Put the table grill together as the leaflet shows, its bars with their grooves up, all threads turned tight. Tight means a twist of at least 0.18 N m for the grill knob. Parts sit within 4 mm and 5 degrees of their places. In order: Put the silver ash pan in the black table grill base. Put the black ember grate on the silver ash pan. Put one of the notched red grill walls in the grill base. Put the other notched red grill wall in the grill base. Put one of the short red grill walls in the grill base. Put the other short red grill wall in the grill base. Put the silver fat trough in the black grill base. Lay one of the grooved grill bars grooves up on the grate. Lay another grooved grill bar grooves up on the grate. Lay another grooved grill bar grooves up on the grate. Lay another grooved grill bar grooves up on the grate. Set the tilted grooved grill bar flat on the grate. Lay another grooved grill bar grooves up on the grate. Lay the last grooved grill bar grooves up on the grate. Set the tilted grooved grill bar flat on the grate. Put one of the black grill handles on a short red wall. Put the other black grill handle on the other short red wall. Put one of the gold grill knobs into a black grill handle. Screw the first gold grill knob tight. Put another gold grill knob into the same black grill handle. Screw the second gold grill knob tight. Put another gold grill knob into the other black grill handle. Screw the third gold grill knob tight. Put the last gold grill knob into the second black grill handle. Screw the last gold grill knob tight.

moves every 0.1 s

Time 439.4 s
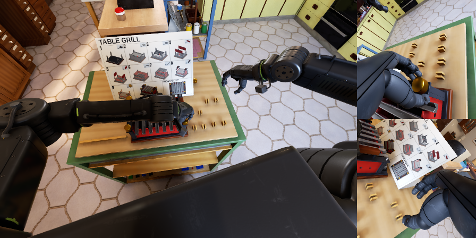C560 R550603346492599507432489572040t512513604i520566605m506566605r491534555l482532550e623553275 L506625322499600501434500425031t512483605i520439606m505438605r492467555l482468550e418570287 E482559

Lt500495500i500506500m500505500
Lt500495500i500506500m500505500
Lt500495500i500506500m500505500
L499501499500501500500t500500499m500505500
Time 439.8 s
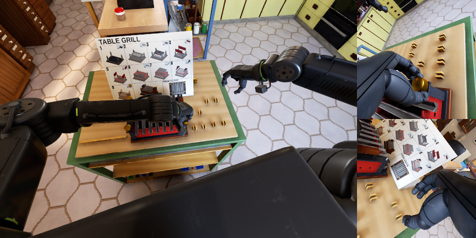C560 R550603346492599507432489572040t512513604i520566605m506566605r491534555l482532550e623553275 L506625321499600501433500425021t512479605i520445606m505445605r492466555l482468550e417570287 E482559

L499501499500507500500i500501499m500505500
L499501499500514500500m500505500
L499500499499520500500t501487497i499509498m500504498r500500499l500499499
L499500499499523500500t503475492i498515496m499510495r500500498l501499498
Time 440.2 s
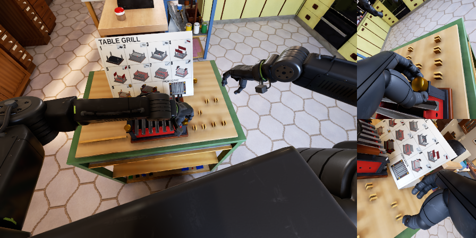C560 R550603346492599507432489572040t512513604i520566605m506566605r491534555l482532550e623553275 L506625321499600501424500435019t512478604i520445606m505448606r492467555l482468550e416568287 E482559

L499500499499525500500t504468487i497520493m499514492r500500497e500481505
L499500499499525500500t503472489i497518493m500512494l501500498
L499500498500525500500t502472488i497520493r500500498l500500498
L500500498500524500500t500470487i498521492m500510495r500500498l500500498
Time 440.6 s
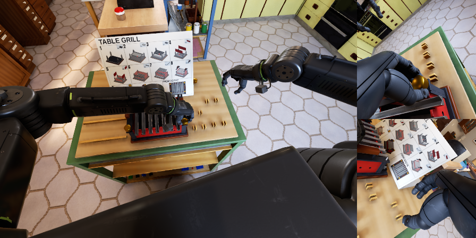C560 R550603346492599507432490572040t512513604i520566605m506566605r491534555l482532550e623553274 L506625321499600501408499460015t516475604i519445606m505450604r492467552l482467547e417562288 E482559

L500500497500525500500r500500498l500500498
L500500497499525500500i497522491r500500498
L499500496499525500500t496470486m500508496r500500498l500499498
L499499497500524500500
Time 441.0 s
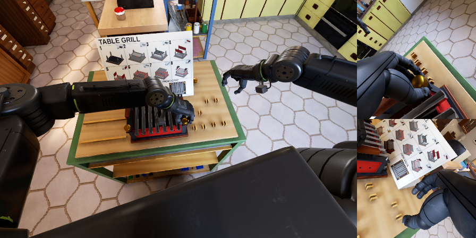C560 R550603346492599507432489572040t512513604i520566605m506566605r491534555l482532550e623554274 L506625321499600500401499488014t518474604i521444606m504451604r492467550l482467545e418562289 E482559

L499499497500517500500
L500499497t493473487i496524490r500499499l500499499
hold
Lt491473487l500499499
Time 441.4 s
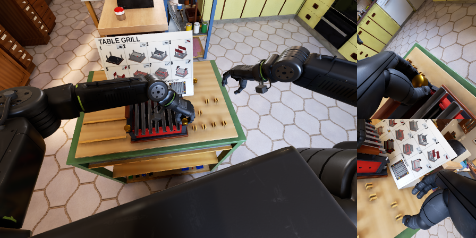C560 R550603346492599507432490572040t512513604i520566605m506566605r491534555l482532550e623553274 L506625321499600500400499503013t520474604i513444606m504452604r492466548l482465544e420564289 E482559

Lt490473487i503525490m501507497r500499499
Lt495479492i504520493m501505498
Lt496493498i500507498m500502499
Lt501500500i494500500m499500500r500501501
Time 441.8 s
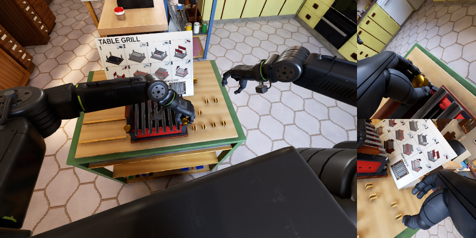C560 R550603346492599507432489572040t512513604i520566605m506566605r491534555l482532550e623553274 L506625321499600500400499503015t520475604i518443606m504451604r492465547l482465543e420564289 E482559

Lt500501500i495499500m500499500
Lt500501500i498499500m500498500
L499500497t499502500i499498500m500497500
Lt497506500i500495499m501491500r500500501l500501501
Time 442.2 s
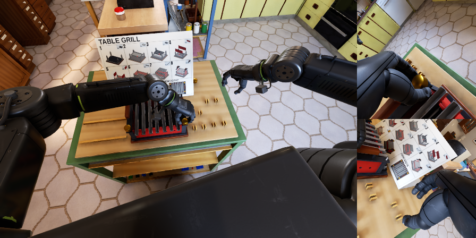C560 R550603346492599507432490572040t512513604i520566605m506566605r491534555l482532550e623553274 L506625321499600500400499503020t520477604i513440606m503449604r492466548l482465543e420564289 E482559

Lt495509500i502492499m501485501r500500503l501502503
Lt495507500i504496499m501484500r500501503l501503504
Lt496504501i503499500m502490501r499499504l500501504
L499499499500497500500t497502501i503502500m502499501r500499503l500500503
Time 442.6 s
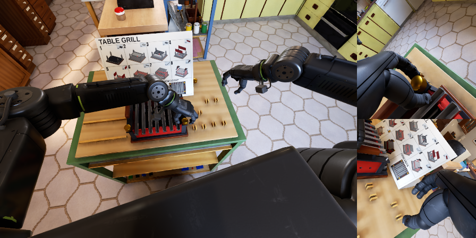C560 R550603346492599507432489572040t512513604i520566605m506566605r491534555l482532550e623553274 L506625321499600500400499503038t515485605i517435605m505433605r492466552l482467547e420564289 E482559

L499499499500484500500i503501500m501503501r500499503l500500502
L499500499501469500500
L499500499501458500500l500500501
L500499498501454499500r500500501l500500501
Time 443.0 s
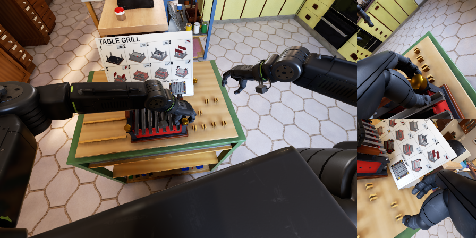C560 R550603346492599507432489572040t512513604i520566605m506566605r491534555l482532550e623553274 L506625321498600500406498467037t513486605i520436605m505436605r492466555l482467549e418561289 E482559

L501498498500453499500
L501498499501454499500
L500498500501467499500
hold
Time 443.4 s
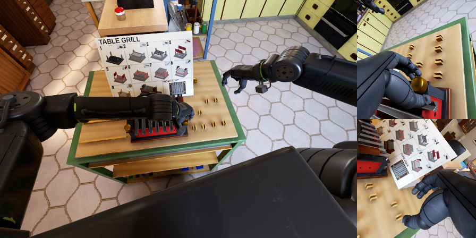C560 R550603346492599507432489572040t512513604i520566605m506566605r491534555l482532550e623553275 L506625321499600500432500427037t513486605i520436605m505436605r492466555l482467550e417566288 E482559

Lr500500501
hold
hold
Lt499494499i500505500m500505500
hold
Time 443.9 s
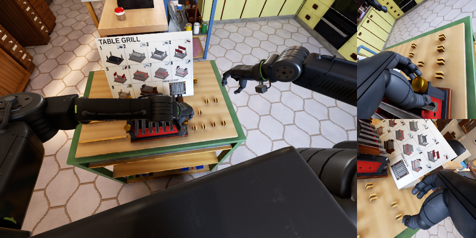C560 R550603346492599507432489572040t512513604i520566605m506566605r491534555l482532550e623553275 L506625321499600501433500426035t513485605i520437605m505437605r492466555l482467550e418567288 E482559

Lt499494500i500505500m500505500
Lt500496500i500505500m500505500
Lt500496500i500505500m500505500
Lt500498500i500505500m500505500
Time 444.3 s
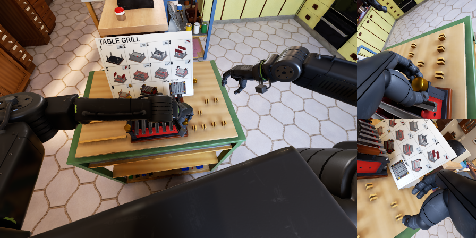C560 R550603346492599507432489572040t512513604i520566605m506566605r491534555l482532550e623553275 L506625321499600501433500426023t512479605i520443606m505444606r492466555l482467550e418567288 E482559

Lt500501500m500506500
Lt500498500i500502500m500501500
Lt501486496i499507498m500506497r500500499
Lt503474491i498512496m500511494r500500498l501500498
Lt504467485i498517493m499515492
Lt504469486i498516494r500500497
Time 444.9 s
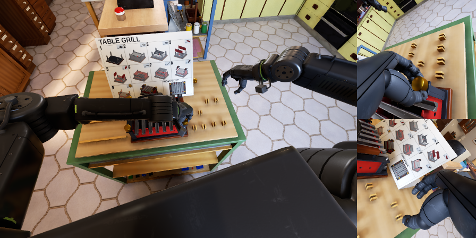C560 R550603346492599507432489572040t512513604i520566605m506566605r491534555l482532550e623553275 L506625321499600501433500426017t511476604i520446605m505447605r492467553l482467548e418567288 E482559

Lt505469486i497517493m499515493l501500498
Lt506473489i496516494m500510496r500500498
Lt505479493i497514496m501506498r500500498l500500498
Lt506477491i498515495r500500498l500500498
Lt506474489i498516494m500508496r500500498
Lt506471487i496518493m500510495r500499498l500499498
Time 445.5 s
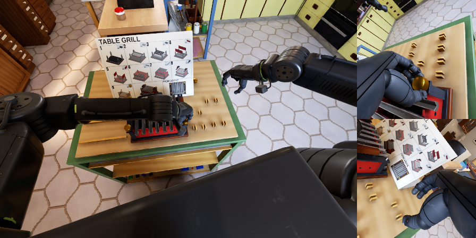C560 R550603346492599507432490572040t512513604i520566605m506566605r491534555l482532550e623553274 L506625321499600500433500426015t511475604i522446606m505450604r492467550l482467545e418567288 E482559

L500499498500503500500t506470487m499511495
L500499498500508500500t506477491i497515495m500507497
L500500498500514500500r500499499l500499499
L500500498500517500500t506474489i498517494m501508496
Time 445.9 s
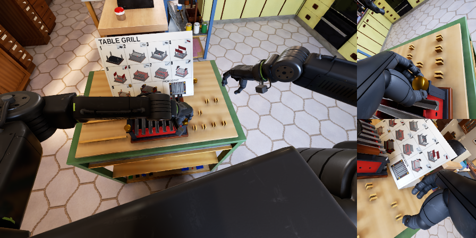C560 R550603346492599507432489572040t512513604i520566605m506566605r491534555l482532550e623553274 L506625321499600500427500431015t512476604i521446606m505450604r492466548l482466544e417566288 E482559

L500500498500518500500t504476491i497515494m500506497e499485503
L501500497500518500500t503474490i496517494m500507497r499499499l500499499
L501500497500518500500t503471487i496519492m500508496
L501500497500518500500t502470486i496520492
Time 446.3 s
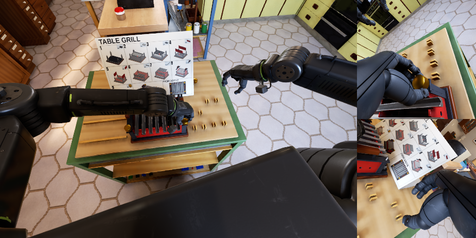C560 R551603346492599507432490572040t512513604i520566605m506566605r491534555l482532550e623554274 L506625321499600501414500449014t516475604i520445606m505452604r491465547l482465542e417561289 E482559

L501499497500518500500m500507497r500499500
L501499496500518500500t499470487
L501499496499519500500m500505498
L501499496499519500500
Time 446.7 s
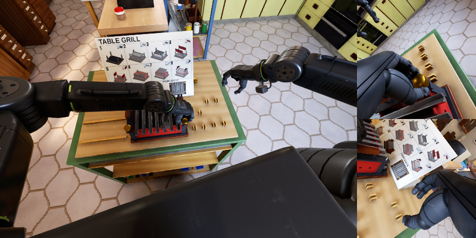C560 R551603346492599507432490572040t512513604i520566605m506566605r491534555l482532550e623554274 L506625322499600501405499468013t518474604i518444606m504454603r492464547l482465542e418558289 E482559

L501499495500519500500t497472487i499522491
L501499495500519500500
L501499495500519500500t494472487i499523491
L501499494499519500500
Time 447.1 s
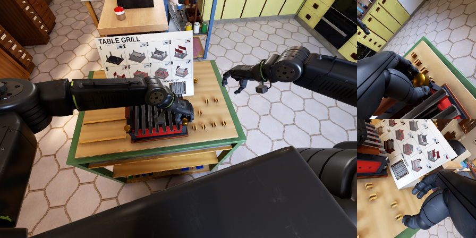C560 R551603346492599507432490572040t512513604i520566605m506566605r491534555l482532550e623554273 L506625322499600501401499489012t519473604i517443606m504455603r492464547l482465542e419559289 E482559

L501499494499516500500t492472487m501501499
hold
L501499494500505500500t490473487i501524491
hold
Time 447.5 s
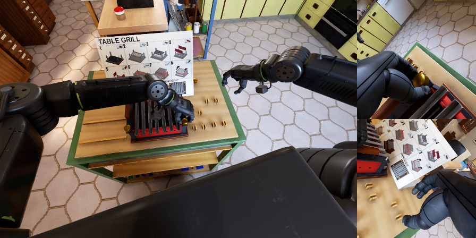C560 R550603346492599507432490572040t512513604i520566605m506566605r491534555l482532550e623554273 L506625322500600500400500502012t520473604i516443606m505454603r492464547l482465542e420562289 E482559

Lt488472486
hold
Lt504493498i501512497m500501500
Lt511514506i499496500m499500500
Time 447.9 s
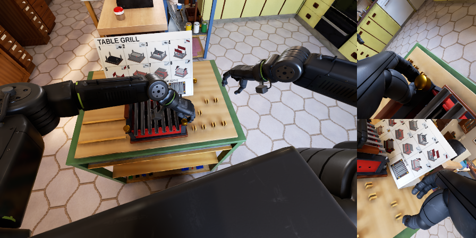C560 R550603345492599507432489572040t512513604i520566605m506566605r491534555l482532550e622554273 L506625322500600501400500503000t503457596i517448605m506453603r492464547l482465542e419562289 E482559

Lt510517507i499494501m499500500
Li499494500m500499499
L498500494t509510503i499496500m500498499
Lt509505501i500497500m500499499
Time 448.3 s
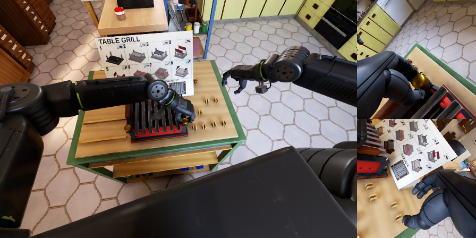C560 R550603346493599507432490572040t512513604i520566605m506566605r491534555l482532550e623553274 L506624322500600501400500503017t511474603i516440606m505450604r492464547l482465542e420562290 E482559

Lt506511501i501492500m500489501r500502502l500501503
Lt504513501i502493500m501485501r500502503
Lt499509500i503496499m502483501r500502506l501502505
Lt497503500i502502499m501492500l500501502
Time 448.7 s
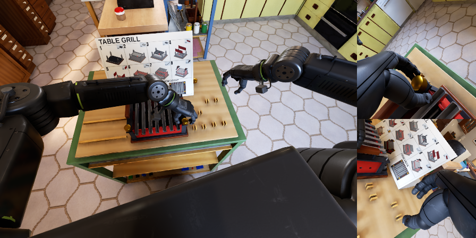C560 R550603346492599507432489572040t512513604i520566605m506566605r491534555l482532550e623554274 L506625321500600501400499504039t516486604i518433605m505436604r492466550l482466545e420562290 E482559

L499500499500491500500t497499500i502503500m500499501e499492501
L499500500500475500500m500503500r500500502l500500501
L499500499500462500500m500503500r500500502
L499500497500455500500m500502500
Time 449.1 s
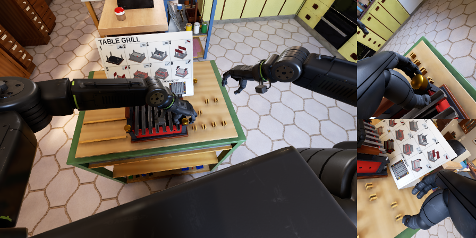C560 R550604346492599507432489572040t512513604i520566605m506566605r491534555l482532550e623553274 L506625321499600500402499480037t513485604i520436605m506436605r492466554l482467547e419557290 E482559

L500499497501454499500l500500501
L501498498501452499500l500500501
L501498500501460499500l500500501
L500498501501475499500l500500501
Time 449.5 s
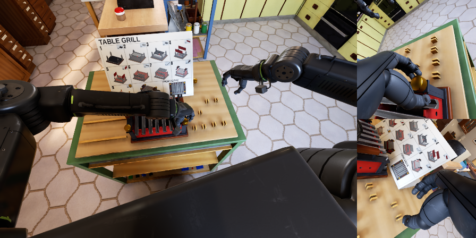C560 R550603346492599507432489572040t512513604i520566605m506566605r491534555l482532550e623553275 L506625321499600500427499432036t513485604i520436605m505437605r492466555l482467549e418561289 E482559

hold
L499499500r500500501
Ll501500501
hold
Lt499495500i500506500m500505500
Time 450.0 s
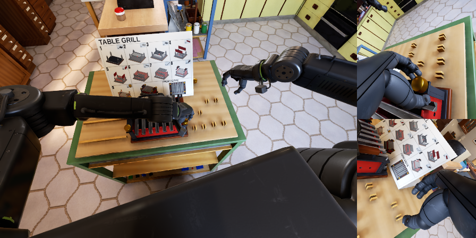C560 R550603346492599507432489572040t512513604i520566605m506566605r491534555l482532550e623553275 L506625321499600501433500425036t513485604i520436605m505437605r492467555l482467550e418563289 E482559

hold
Li500506500m500505500
Lt500496500i500506500m500505500
Lt500496500i500506500m500505500
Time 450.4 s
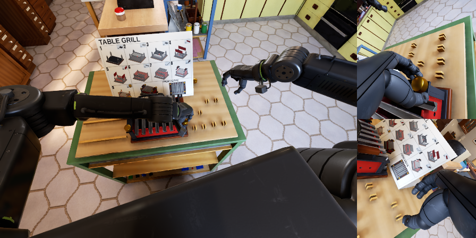C560 R550603346492599507432489572040t512513604i520566605m506566605r491534555l482532550e623553275 L506625321499600501433500425025t512480604i520443606m505442605r492467555l482467550e418563289 E482559

Lt500496500i500506500m500505500
Lt500501500i500501499m500505500
Lt500499500i499503499m500501500
Lt501486496i498509497m500505497r500499499l500500499
Lt503474491i498515496m499510495r500500498l500500498
Lt504468486i497518493m499514493r500500497
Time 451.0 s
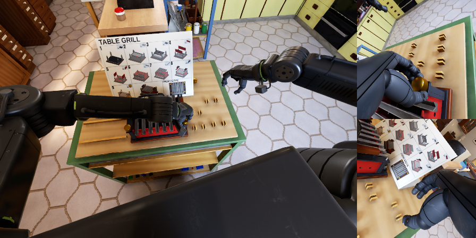C560 R550603346492599507432489572040t512513604i520566605m506566605r491534555l482532550e623553275 L506625321499600501433500425018t512477604i520446606m505447605r492467554l482467549e418563289 E482559

Ll501500498
Lt504477492i497515495m500509496r500500498l501500498
Lr500500498
Lt505474490i497517494m500510496r500500498l500500498
Lt505478492i498514495m500508497r500500498l500500498
Lr500500498
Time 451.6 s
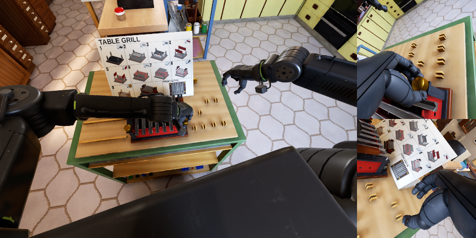C560 R550603346492599507432489572040t512513604i520566605m506566605r491534555l482532550e623553274 L506625321499600500433500426017t511476604i521446606m505448605r492467550l482467545e418563289 E482559

Lt505477491i498515495r500499498l500500498
L500500498500503500500t505478492i497514495l500499498
L500500498500509500500
L500499498500514500500r500499499
L500499498500517500500
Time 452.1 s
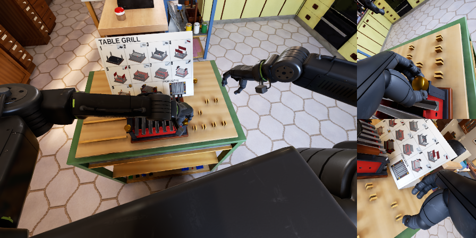C560 R550603346492599507432489572040t512513604i520566605m506566605r491534555l482532550e623553274 L506625321499600500427500432017t513476604i521446606m505448605r492466548l482466543e418561289 E482559

L500500498500518500500
L499500498500518500500t503476491i497515495r500499499l500499500
L499500497500518500500t502473490i497517494m499509496
L499500497500518500500t501471487i497519493m499510495
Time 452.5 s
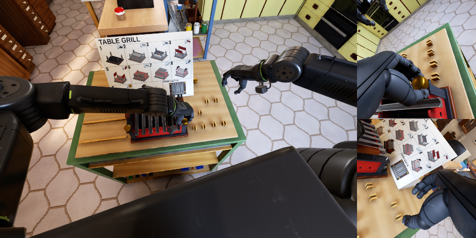C560 R550604346492599507432489572040t512513604i520566605m506566605r491534555l482532550e623553274 L506625321499600501414500449016t516476604i521445606m505449604r492465547l482465543e418557290 E482559

L500500497500518500500t500470487i496520492m500511495r499499499
L500500497500518500500i496521492
L500499497500518500500t499471487m500510495
L500499497499518500500
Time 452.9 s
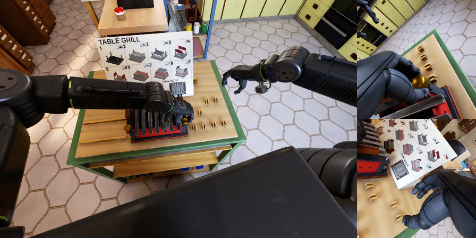C560 R550604346492599507432490572040t512513604i520566605m506566605r491534555l482532550e623553274 L506625321499600501405500468015t517475604i521445606m505451604r491464547l482465543e419554290 E482559

L500499496499519500500e503503501
L499499496500519500500t496471486m500507496
L499499496500519500500
L499499495500519500500t493471487i496523491m500506497
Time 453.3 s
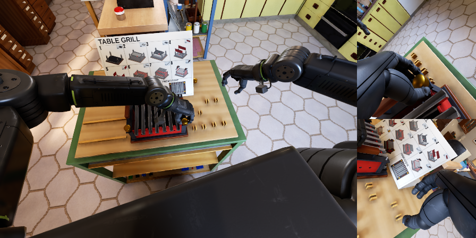C560 R550603346492599507432490572040t512513604i520566605m506566605r491534555l482532550e623554274 L506625321500600501401500489014t519475604i521444606m505452603r491464547l482465543e420555290 E482559

L499499495499516500500
Lt492472487i495524490m500505497
L500499496t492473487i491521491m501507496
hold
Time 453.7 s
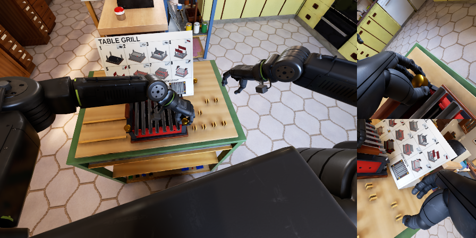C560 R550603346492599507432489572040t512513604i520566605m506566605r491534555l482532550e623554274 L506625321500600500400500502013t518473604i522444606m504451604r491464547l482465543e420559290 E482559

hold
Lt491474487i498522491m501509496
Lt495486495i501513496m501504498
Lt500499500i502501500m499500500
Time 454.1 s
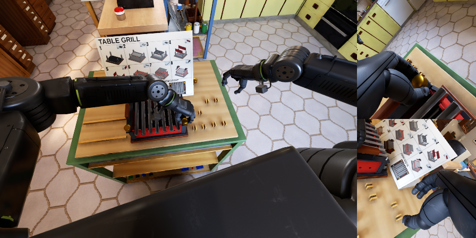C560 R550603346492599507432490572040t512513604i520566605m506566605r491534555l482532550e623553274 L506625321500600500400500503015t518474604i517443606m504451604r491464547l482465543e421559290 E482559

Lt500501500i501499500m500499500
Lt499501500i500499500m500498500
Lt499501500i500499500m500497500
L499500497500501500500t499502500i500498500m500496500
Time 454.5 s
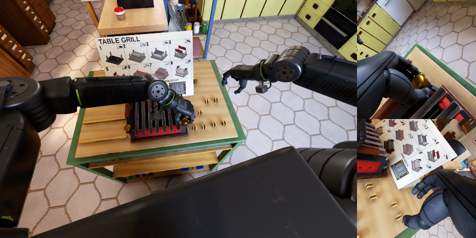C560 R550603346492599507432490572040t512513604i520566605m506566605r491534555l482532550e623553274 L506625321500600500400500503019t519476604i518440606m503449604r491464547l482465543e421559290 E482559

Lt497508500i501494499m501489501r500501503l500502502
Lt496511500i501492499m501484501l500501502
L500499498t496509500i501495499m502484501r500502506l501502505
Lt497505500m501493500r500501503l500500503
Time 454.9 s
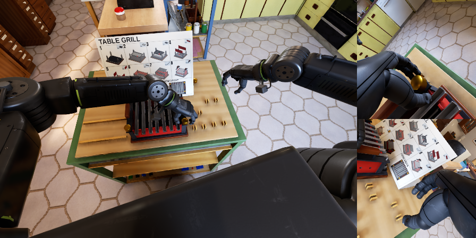C560 R550603346492599507432489572040t512513604i520566605m506566605r491534555l482532550e623554274 L506625321500600500400500504040t515486604i519433606m504434605r491466550l482466545e421559291 E482559

Lt498501500m501500500l500500502
Li501501500r500500502l500500501
R496504506500501500500 L498491498m500502500l500500501
R491512518498502501500 L496476498501499500500
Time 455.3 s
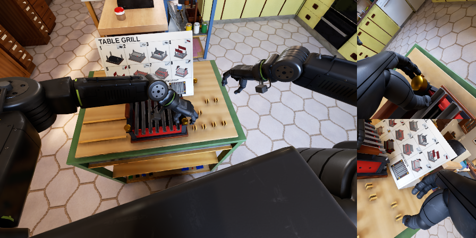C560 R550603347492599507432489573040t512513604i520566605m506566605r491534555l482532550e622553275 L506624321500600500400500504041t513487604i520434605m505433605r491466553l481467548e420559291 E482559

R485521532497504503500 L486466497501495500500t499500500r500500502l501500501
R481527541496505504500 L470465494501489500500e468469487
R478530547496506504500e471489557 L456473491500483499500e456469479
R476532548495507504500 L447482489500480498500l500500501e452473471
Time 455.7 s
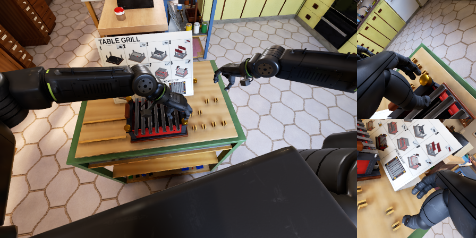C560 R544612360489599502436491577040t512513604i520566605m506566605r491534555l482532550e615548291 L498613319500600502400500493040t513487604i520434605m505434605r491466555l482467549e411549287 E482559

R476532548495507504500 L444490488500478498500e452480466
R477532549496507504500 L443493488501478498500
R478532549496507504500 L443494487501478499500l500501501
R478533549496507504500 L443494487501478499500
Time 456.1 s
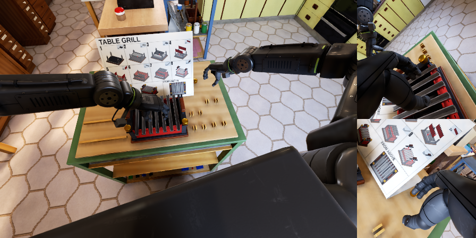C560 R536624377484599496443494582040t512513604i520566605m506566605r491534555l482532550e601549310 L478610316502600503406503467040t513487604i520434605m505434605r491466555l482467550e394543273 E482559

R478532550496507504500 L443494488500478499500
R478532550497507505500 L443494488500478498500
R479531548497507505500 L443495488501478498500e469499446
R480529543497506504500 L443495488501478499500
